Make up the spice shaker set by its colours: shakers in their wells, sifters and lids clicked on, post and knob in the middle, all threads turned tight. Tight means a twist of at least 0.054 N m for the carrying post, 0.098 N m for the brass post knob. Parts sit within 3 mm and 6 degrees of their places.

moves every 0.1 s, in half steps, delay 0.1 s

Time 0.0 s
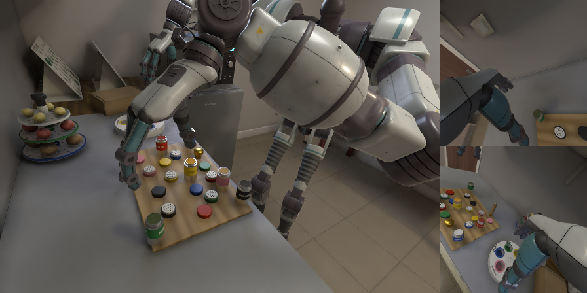C532 R449558482500600500441500419119t521486652i530630654m506630655e505429579 L482555335500600500558500581119t522514652i530370654m506370654e604544342

hold
B499502498
B498506495
B496512489
B493519483
B491525478
B490530474
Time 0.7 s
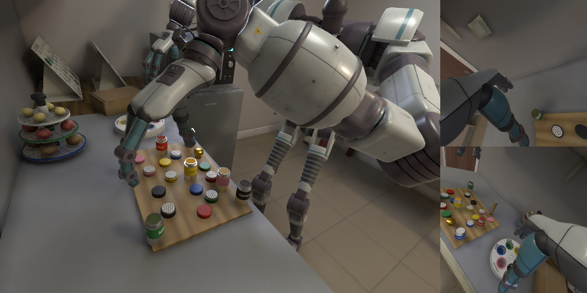C532 R452559485501600500439500421119t521486652i530630654m506630655e511429581 L482556337501600500561500580119t522514652i530370654m506370654e604544341

B489534470
B488537467
B487538466
B487538466
B487537466
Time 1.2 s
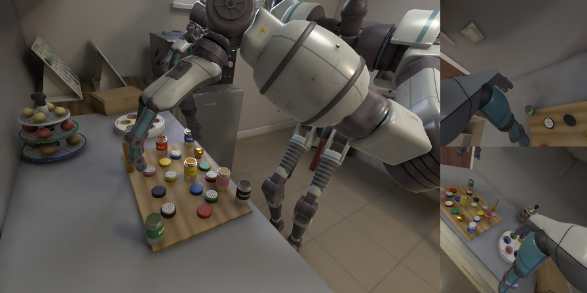C532 R470558497500600500431500427119t521486652i530630654m506630655e538429585 L484555346500600500569500573119t522514652i530370654m506370654e605544337

B488536468
B489533470
B490529474
B492524478
B494518484
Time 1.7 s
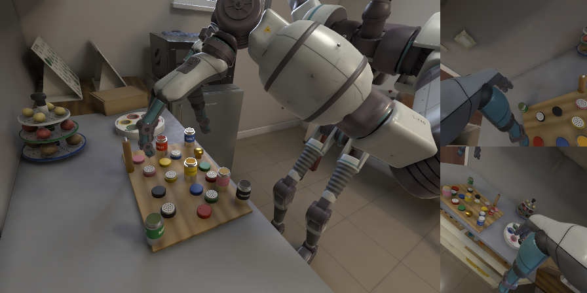C532 R489558506500600500424500435119t521486652i530630654m506630655e566429587 L486555355500600500576500565119t522514652i530370654m506370654e605544333

B496512489
hold
hold
hold
Re503508509 B500500500
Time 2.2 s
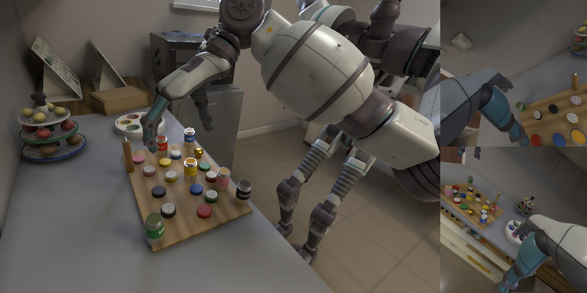C532 R495558509500600500422500438119t521486652i530630654m506630655e575429587 L487555358500600500578500562119t522514652i530370654m506370654e605544332

Re506526527
Re508544544
Re509552551
Re508556550
Re508556547
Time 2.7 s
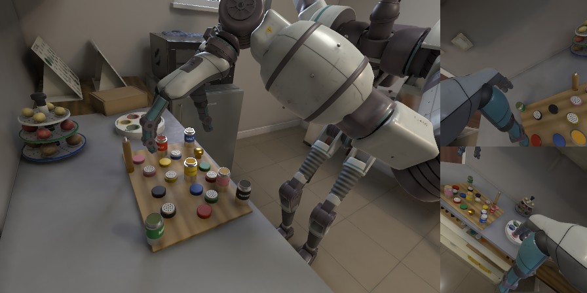C532 R495558509500600500422500438119t521486652i530630654m506630655e576437594 L487555358500600500578500562119t522514652i530370654m506370654e605544332

Re507556543
Re507556540
Re506558538
Re504558537
Re504558534
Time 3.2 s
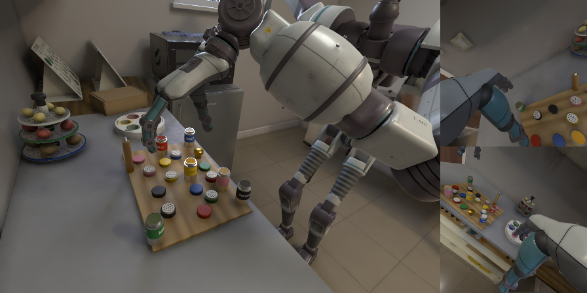C532 R495558509500600500422500438119t521486652i530630654m506630655e578451605 L487555358500600500578500562119t522514652i530370654m506370654e605544332

Re503560533
Re502558528
Re502554526
Re502554523
Re501556521
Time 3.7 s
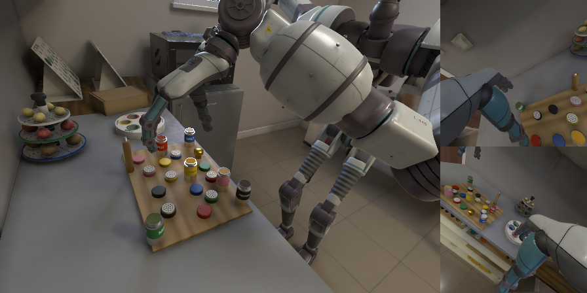C532 R495558509500600500422500438119t521486652i530630654m506630655e579466613 L487555358500600500578500562119t522514652i530370654m506370654e605544332

Re501556521
Re501554518
Re499554517
Re499550514
R500500500e498552513
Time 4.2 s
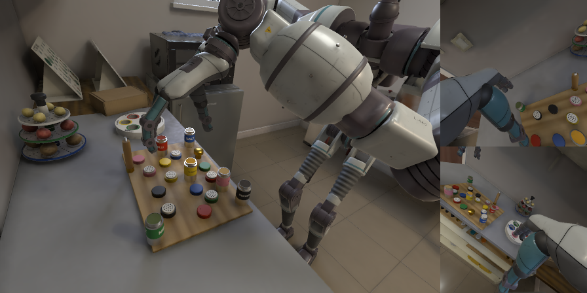C532 R495558509500600500422500438119t521486652i530630654m506630655e579480618 L487556358500600500578500562119t522514652i530370654m506370654e605544332

Re498550510
Re498548510
Re497550508
Re498546507
Re497546506
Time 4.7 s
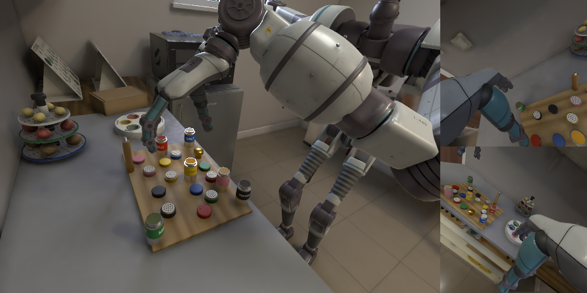C532 R495558509500600500422500438119t521486652i530630654m506630655e579492620 L487555358500600500578500562119t522514652i530370654m506370654e606544332

Re498544504
R500498500e497544503
Re497546503
hold
Re497516500
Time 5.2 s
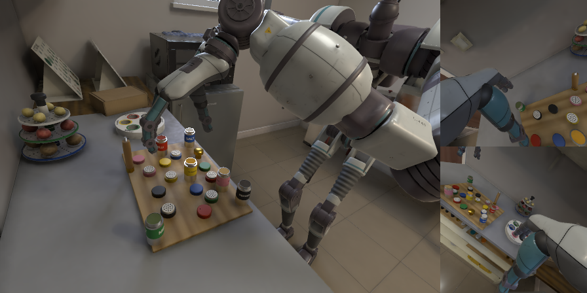C532 R495558509500600500422500438119t521486652i530630654m506630655e578504621 L487555358500600500578500562119t522514652i530370654m506370654e605544332

hold
hold
hold
R499504490t500502501i500498501m500498500 L507500496
R497510479t500505501i500495501m500494500 L513500491
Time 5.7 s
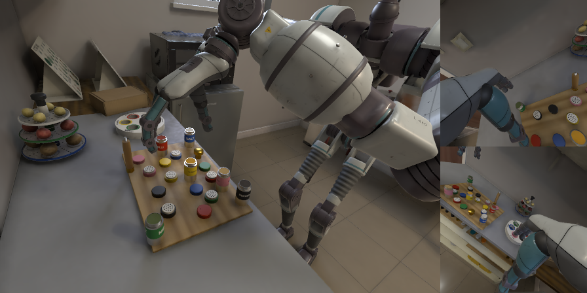C532 R495558509500600500422500438119t521486652i530629654m506630655e578506621 L487555358500600500578500562119t522514652i530370654m506370654e605544332

R493518460500502500500t500508501i500492501m500491500 L525500480
R488526443t500509501i500491500m500490500 L535500473
R486534423500502500500t500510500i500491500m500490500 L550502462
R485540413500502500500t500511500i500490500m500490500 L558502454
R485542407500504500500t500511500i500490500m500489500 L568502447e569504460
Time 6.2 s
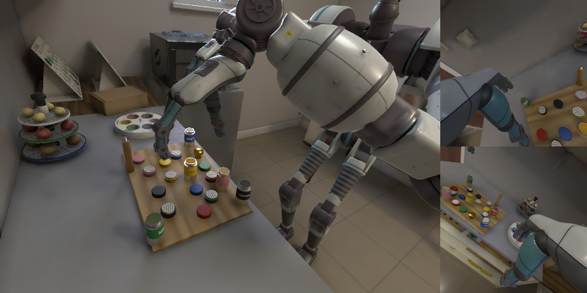C532 R493563498500600500421500439099t522498653i530617655m506618654e565506617 L494555353500600500578500562119t522514652i530370654m506370654e612546327

R485542407t500510500i500490500m500489500 L576500443e578502458
R485542407t500511500i500490500m500489500 L583500439e586504458
R485542410501502501500t500510500i500489500m500490500 L587502435e592506461
R484542409500504503500t500509500i500495500m500495500 L590498433e598502464
R484542409499504501500t500502500i500496500m500495500 L593500430e602500466
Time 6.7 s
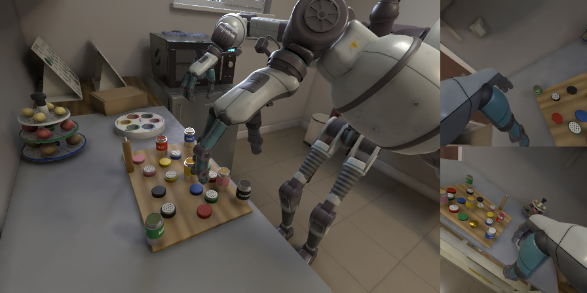C532 R488575473500600500419501441062t522517653i530599655m506599655e539510602 L516555337500600499578500562119t522514652i530370654m506370654e633547317

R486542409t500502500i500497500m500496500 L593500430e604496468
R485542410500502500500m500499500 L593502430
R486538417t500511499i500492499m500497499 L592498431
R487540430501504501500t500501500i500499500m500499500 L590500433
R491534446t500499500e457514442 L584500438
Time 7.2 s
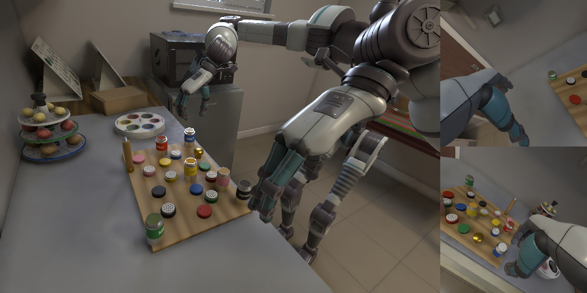C532 R484586450501600500418501443048t522524653i530592654m506595654e518516582 L539555319500600500578500562119t522514652i530370654m506370654e660547310

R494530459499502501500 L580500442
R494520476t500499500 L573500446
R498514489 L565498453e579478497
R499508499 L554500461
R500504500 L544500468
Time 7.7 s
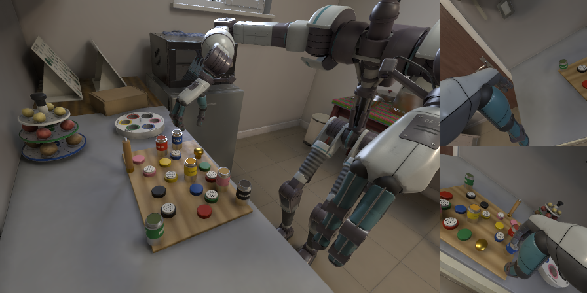C532 R483591443500600500417500444053t521521653i530594655m506595654e511518573 L558555305500600500578500562119t522514652i530370654m506370654e683544308

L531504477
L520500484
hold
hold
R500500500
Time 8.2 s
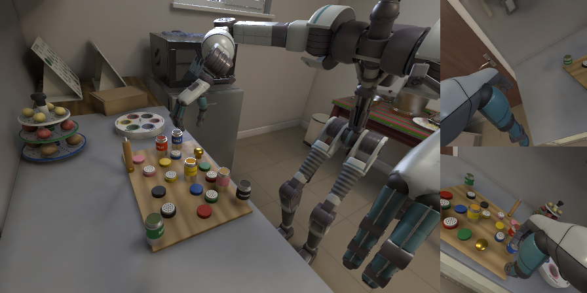C532 R483592443500600500417500444053t521521653i530594655m506595654e511518572 L564555301500600500578500562119t522514652i530370654m506370654e692541308

hold
hold
R493498495500506500500 L501500499
R486496494500512500500 L503500497
R479494492500522500500
R478492494500530500500
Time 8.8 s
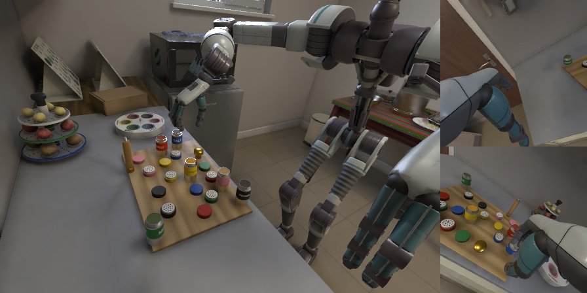C532 R482592442500600500416500446053t521521653i530594655m506595654e510519571 L564555301500600500578500562119t522514652i530370654m506370654e692541308

R478492491500536500500
R478492491501536501500
R478494491501536501500
R478494491501536501500
R475498491501532499500
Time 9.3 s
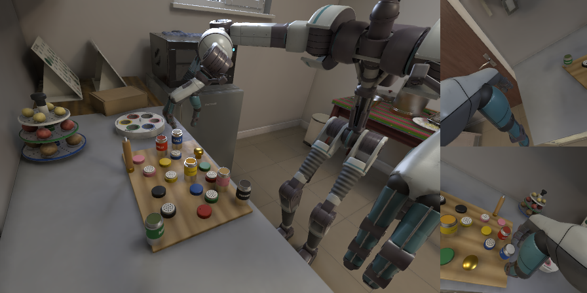C532 R476590440500600499403500474053t521521653i530594655m506595654e505521563 L564555301500600500578500562119t522514652i530370654m506370654e692541308

R475502491501526499500e482500463
R482506492501516501500
R490508495
R496508498
hold
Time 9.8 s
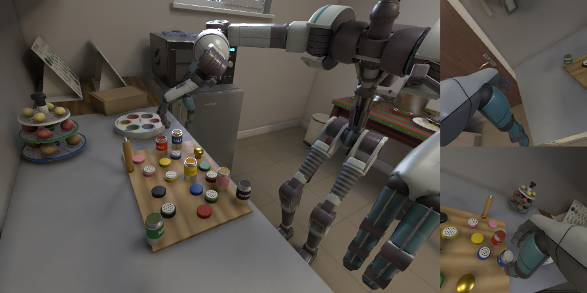C532 R471590438500600500400500493053t521521653i530594655m506595654e501521555 L564556301500600500578500562119t522514652i530370654m506370654e692541308

hold
hold
hold
R500506500
R500514500
R500528500
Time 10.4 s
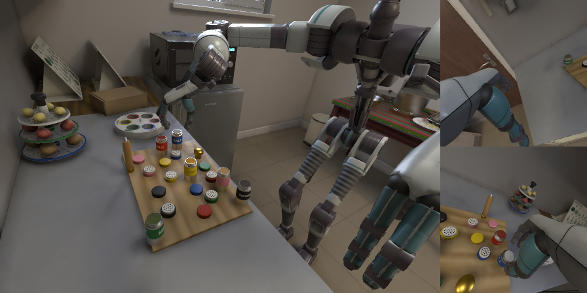C532 R471591438500600500400500493053t521521653i530594655m506595654e501522555 L564555301500600500578500562119t522514652i530370654m506370654e692541308

R500536500t500502500i500497500m500498500
R500540500t500501500i500499500m500499500
R500536500t500508499i500495499m500498499
R500526500t500501500i500498500m500499500
R501516501t500501500
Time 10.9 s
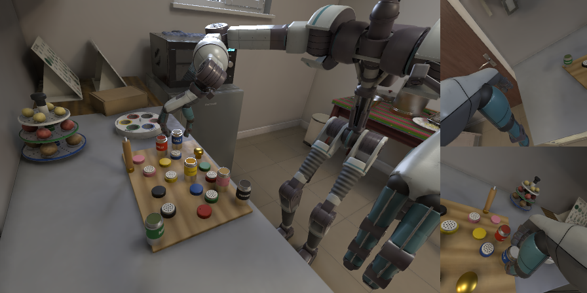C532 R471600438500600500400500493046t522526653i530591654m506593654e501525554 L564555301500600500578500562119t522514652i530370654m506370654e692541308

Rt501509499i500493499m500496500
R500502500t500500501i500499500m500499500
Rt500502500i500499500m500499500
Rt500509498i500493499m500497499
Rt502523494i500484496m500492498
